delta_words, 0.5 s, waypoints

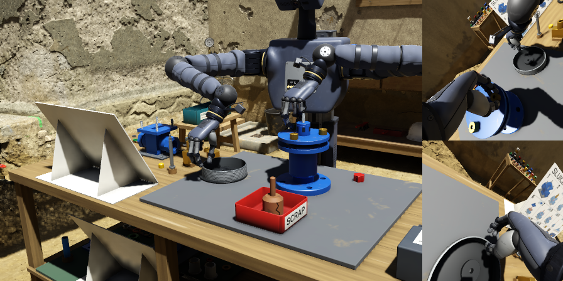R -43 459 1372, 0 100 -1, -84 0 -55, 22, tips 15 29 124, 24 65 125, 6 65 125, -10 40 66, -22 39 60. L 236 339 1343, -1 100 0, 86 1 50, 15, tips 15 -32 124, 24 -62 126, 6 -62 125, -10 -43 56, -22 -42 51. Camera 536, -1 27 96, 100 5 0

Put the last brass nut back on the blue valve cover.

R right 0 open 1t501499500i500500500m500500500r500500500l500500500 L away 1 cw 24 close 15t503488497i498507498m500505499l501501501
